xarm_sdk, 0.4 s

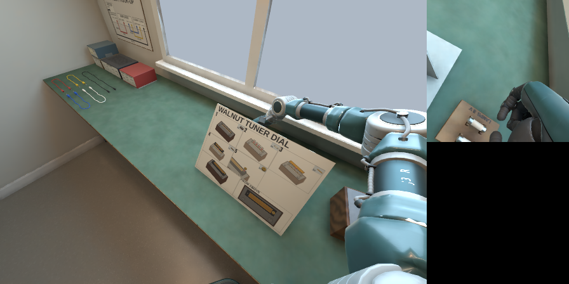R 618 -374 861, -19 -7 -98, 91 36 -20, 7, tips 18 31 106, 18 63 108, 7 44 74, -10 40 66, -21 39 59. Base. Camera 131 -26 1434, 66 -17 -73, -26 -97 0
arm.set_servo_cartesian([617.6, -373.7, 861.1, -168.2, -0.1, 111.5])
arm.set_gripper_position(63)
arm.move_thumb(17.6, 31.3, 106.2)
arm.move_index(18.3, 63.2, 107.6)
arm.move_middle(6.6, 43.6, 74.3)
arm.move_ring(-10.3, 40.5, 66.1)
arm.move_little(-21.4, 39.2, 59.2)
base.move(0.0, 0.0, 0.0)

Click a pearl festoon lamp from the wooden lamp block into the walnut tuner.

arm.set_servo_cartesian([610.7, -363.3, 849.7, -168.3, -0.1, 111.4])
arm.set_gripper_position(64)
arm.move_thumb(17.6, 31.8, 106.3)
arm.move_index(18.5, 63.3, 107.5)
arm.move_middle(6.6, 43.6, 74.4)
arm.move_ring(-10.3, 40.5, 66.2)
arm.move_little(-21.1, 39.2, 59.1)
base.move(-0.2, -0.1, 0.0)
